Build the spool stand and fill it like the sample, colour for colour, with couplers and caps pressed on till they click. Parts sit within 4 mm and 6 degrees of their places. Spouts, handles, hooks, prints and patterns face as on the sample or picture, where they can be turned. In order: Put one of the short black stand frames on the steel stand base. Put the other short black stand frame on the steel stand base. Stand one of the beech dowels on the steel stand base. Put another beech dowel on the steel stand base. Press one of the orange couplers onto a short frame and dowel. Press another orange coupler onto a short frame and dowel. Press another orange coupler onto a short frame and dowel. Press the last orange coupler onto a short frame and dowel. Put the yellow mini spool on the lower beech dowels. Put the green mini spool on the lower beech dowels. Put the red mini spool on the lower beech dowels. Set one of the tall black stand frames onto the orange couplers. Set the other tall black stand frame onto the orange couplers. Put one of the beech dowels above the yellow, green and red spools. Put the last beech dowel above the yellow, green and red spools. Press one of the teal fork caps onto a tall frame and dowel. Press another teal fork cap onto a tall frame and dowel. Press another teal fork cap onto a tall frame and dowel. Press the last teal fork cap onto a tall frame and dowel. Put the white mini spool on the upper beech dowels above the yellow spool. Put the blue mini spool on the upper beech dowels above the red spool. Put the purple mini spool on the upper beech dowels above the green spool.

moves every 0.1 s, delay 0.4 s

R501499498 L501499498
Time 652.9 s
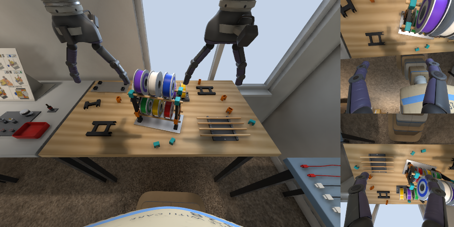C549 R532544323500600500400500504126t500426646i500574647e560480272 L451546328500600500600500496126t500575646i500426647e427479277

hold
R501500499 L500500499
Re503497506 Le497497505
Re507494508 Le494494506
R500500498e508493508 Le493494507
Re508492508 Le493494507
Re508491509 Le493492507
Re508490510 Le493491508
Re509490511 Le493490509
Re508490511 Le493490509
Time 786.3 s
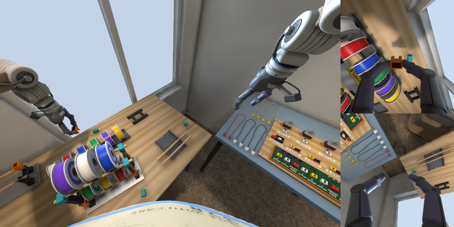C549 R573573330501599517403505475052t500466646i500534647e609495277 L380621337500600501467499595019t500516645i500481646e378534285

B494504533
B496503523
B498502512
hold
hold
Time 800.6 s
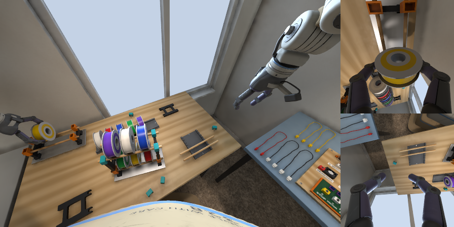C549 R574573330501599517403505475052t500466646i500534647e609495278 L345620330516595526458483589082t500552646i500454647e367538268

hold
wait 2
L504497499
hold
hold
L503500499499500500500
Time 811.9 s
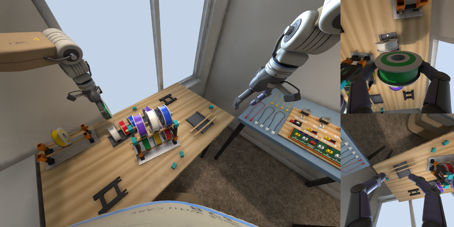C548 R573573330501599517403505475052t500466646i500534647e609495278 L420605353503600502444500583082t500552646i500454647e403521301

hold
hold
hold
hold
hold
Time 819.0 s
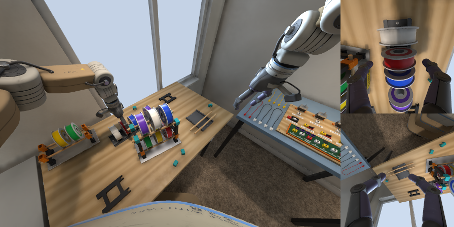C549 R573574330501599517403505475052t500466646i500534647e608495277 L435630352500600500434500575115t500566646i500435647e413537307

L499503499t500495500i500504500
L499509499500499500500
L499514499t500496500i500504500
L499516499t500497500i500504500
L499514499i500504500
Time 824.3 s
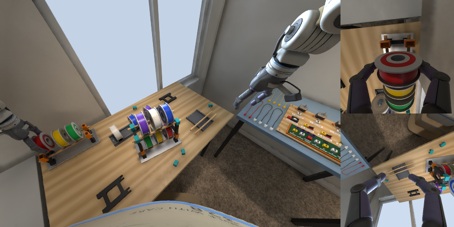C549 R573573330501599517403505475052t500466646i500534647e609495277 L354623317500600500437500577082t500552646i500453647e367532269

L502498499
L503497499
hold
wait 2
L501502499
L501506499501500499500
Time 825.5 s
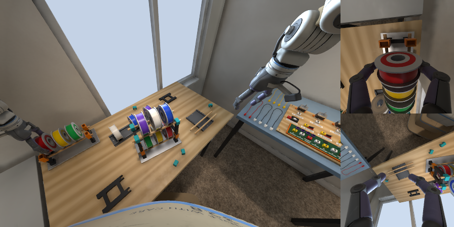C549 R573573330501599517403505475052t500466646i500534647e609495277 L354625318501600501437500577082t500552646i500453647e367533269

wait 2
Lt500485500i500522498
Lt500495500i500507500
Lt500501500i500499500
L502497499t500503500i500497500
L502491499t500504500i500495500
L502484499500501500500t500513500i500484500
L505474500500506501500t500509500i500487500
L511466502501514501500t500504500
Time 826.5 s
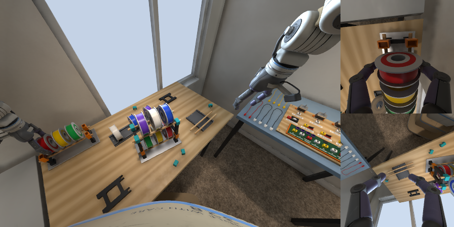C549 R573574330501599517403505475052t500466646i500534647e609495278 L354627318501600501437500577086t500554646i500452647e367535269

L521465503502526502500
L532469502502537504500t500499500
L540479498501542505500
L545488494500542504500
L548497487497542504500
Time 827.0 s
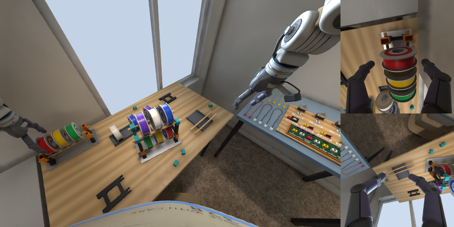C549 R573574330501599517403505475052t500466646i500534647e609495278 L357617319500600502445499584110t500564646i500438647e366532267

L548505483495541504500e506492511
L547511478492540504500e511488519
L546515475491539504500e515488525
L545518472489538503500
L544518470488538503500
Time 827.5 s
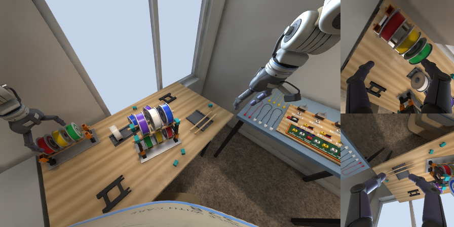C549 R573574330501599517403505475052t500466646i500534647e609495278 L380608316493600505527497596109t500564646i500438647e367527266

L543519469487537502500
L543520469486537501500
L542520469485537499500
L542520468484537498500e549511540
L541520468484537498500e553517537
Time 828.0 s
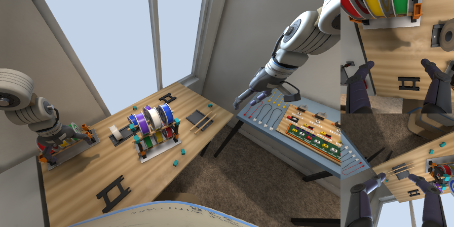C549 R573574330501599517403505475052t500466646i500534647e608495278 L402616303485599496580515557109t500564646i500438647e374524279

L539520470484537497500e555523530
L537522472483537496500
L533524474483537495500
L525524480486530495500
L518523486489521496500
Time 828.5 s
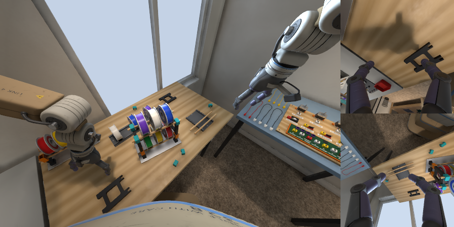C549 R573574330501599517403505475052t500466646i500534647e608495278 L424627286476595482597522486109t500564646i500438647e399529301

L510519491494512497500
L503514496498505498500
L500507499
L499501499
hold
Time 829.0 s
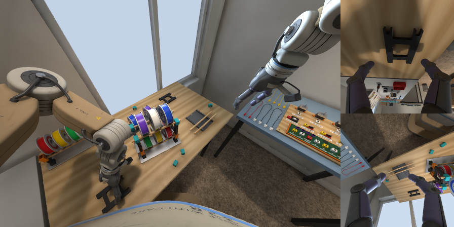C549 R573574330501599517403505475052t500466646i500534647e608495278 L439641274468591472570503429109t500564646i500438647e424545309

hold
hold
hold
L499499499
L498500499
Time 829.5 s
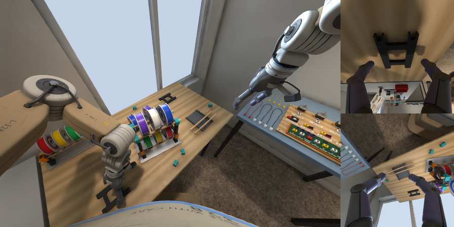C549 R573574330501599517403505475052t500466646i500534647e608495278 L440645273468591472567500426109t500564646i500438647e425548309

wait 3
L499502499t500495500i500505500
L498506499
L498509499t500496500
L499510499t500498500i500505500
L500509499t500498500i500505500
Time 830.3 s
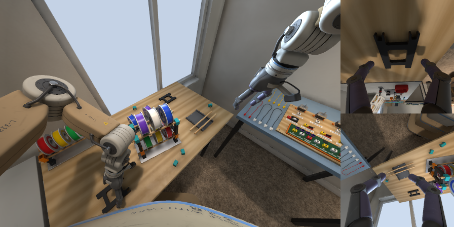C549 R573574330501599517403505475052t500466646i500534647e608495278 L440645273468591472567500426109t500563646i500438647e425548309

L500507499t500498500i500505500
L499504499t500497500i500505500
L499502499t500497500i500505500
Lt500496500i500505500
Lt500496500i500505500
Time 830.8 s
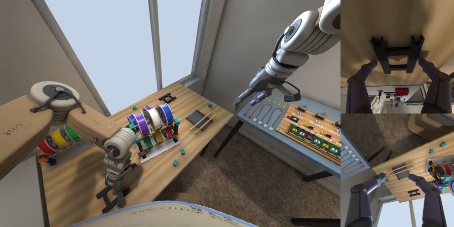C549 R573574330501599517403505475052t500466646i500534647e608495278 L440650273468590471567500426095t500557646i500446647e425552308

Lt500496500i500506500
Lt500496500
Lt500501500i500501500
Lt500485500i500523499
Lt500470497i500545491
Lt500458491i500559480
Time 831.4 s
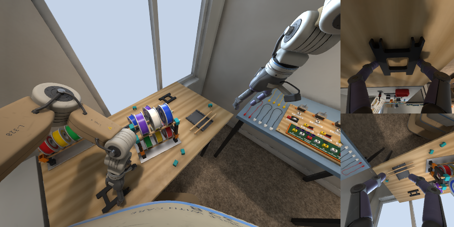C549 R573574330501599517403505475052t500466646i500534647e608495278 L440651273468591472567500426086t500553646i500450646e425553308

L500499499
L500494499t500457490i500559478
L499487499500498500500
L497480503505490500500
L494476507510479501500
L491477510514468502500
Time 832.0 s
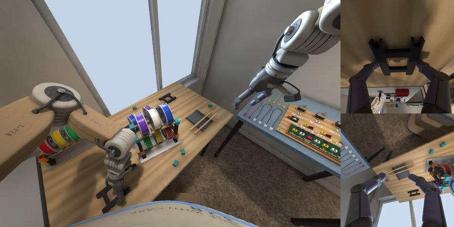C549 R573574330501599517403505475052t500466646i500534647e608495278 L440651273468591472567500426081t500550646i500452646e425553308

L490481513516460502500e465480493
L489485515515456502500e464481490
L488486516514455500500e462483486
L487486518514454499500
L486487518512454498500
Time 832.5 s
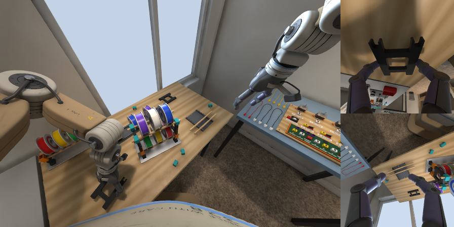C549 R573574330501599517403505475052t500466646i500534647e608495278 L437641277477595477590512458081t500550646i500452646e415544308

L486487520510453497500
L486487520507454496500
L485487521506453495500
L485487521505454494500
L484487522504453492500e471498465
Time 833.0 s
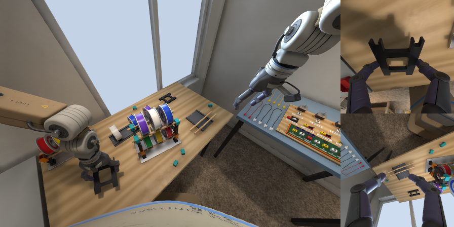C549 R573574330501599517403505475052t500466646i500534647e608495278 L431634288494599489589510545081t500550646i500452646e393536298

L485487521502454491500e477499468
L485487522500455490500e482502471
L485488522498454489500e484504473
L485488522497454487500e487505474
L484488521496455487500e489504477
